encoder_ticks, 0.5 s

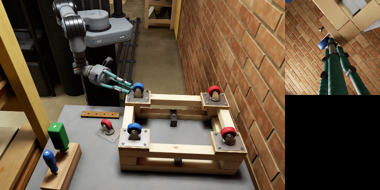R joints 99 -98 79 121 93 136 -152, 523 0 172, 84 54 0, -1 0 -100, 24. Torso joints 747. Base. Camera 1233 -269 775, -69 33 -65, 42 91 1
3180,932,2951,3427,3110,3590,316,24,747,0,0,2048

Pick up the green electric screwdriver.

3251,920,2929,3468,3060,3577,284,24,747,0,0,2048
